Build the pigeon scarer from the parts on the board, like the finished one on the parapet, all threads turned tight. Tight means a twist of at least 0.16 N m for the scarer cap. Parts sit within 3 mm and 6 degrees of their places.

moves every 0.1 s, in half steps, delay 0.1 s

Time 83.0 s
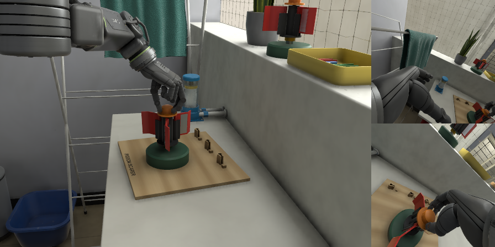C522 R490565437500600500600500494022t507520604i521555605m505554605r491536547l482535543e448509364 L409513518563551441434495425081t513510603i518411604m503411605r489410602l476412586e304532539

R490448498t501499500i500502500m500502500e496448498
R473432487t502499500i500503500m500502500e492430489
R456428472t502496500i500506500m500506500r500500501l500499502e485420475
R441428461t503491500i499511500m500511500r501497503l500499503e476406466
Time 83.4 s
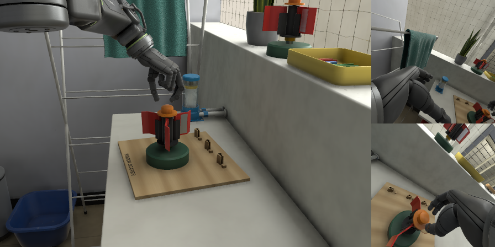C522 R487556436501600500600499494025t508519604i521558605m505556605r491536547l482535543e447502364 L409513518563551441434495425081t513510603i518411604m503411605r489410602l476412586e304532539

R431432454t503490500i499511500m500512500r500498505l501498503e469404463
R436444458t503493500r500499503l501499504e469416468
R449458467r500500502l500500503e473436478
R469476481r500500502e483460490
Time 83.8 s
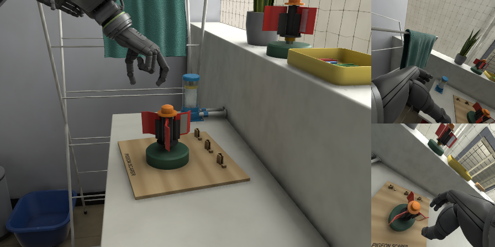C522 R476544429501600501600499494047t512509604i520569605m505569605r492534552l482533548e442483356 L409512518563551441434495425081t513510603i518411604m503411605r489410602l476412586e304532539

Rm500501500l500500501
R495496496r500500502l500500501
Rr500500502
hold
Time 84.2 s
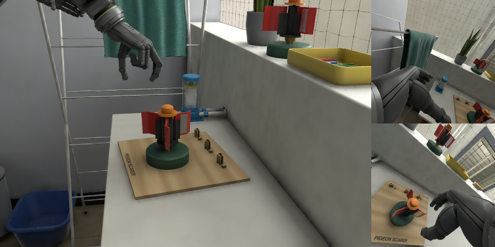C522 R474543428500600500600500494048t512509604i520570605m505570605r492534554l482533549e440481356 L409513518563551441434495425081t513510603i518411604m503411605r489410602l476412586e304532539

Rl501500501
hold
hold
hold
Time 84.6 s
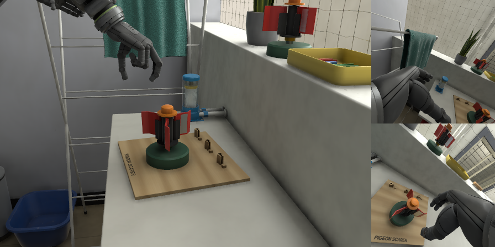C522 R474543428500600500600500494048t512509604i520570605m505570605r492534555l482533550e440481356 L409513518563551441434495425081t513510603i518411604m503411605r489410602l476412586e304532539

hold
hold
hold
hold
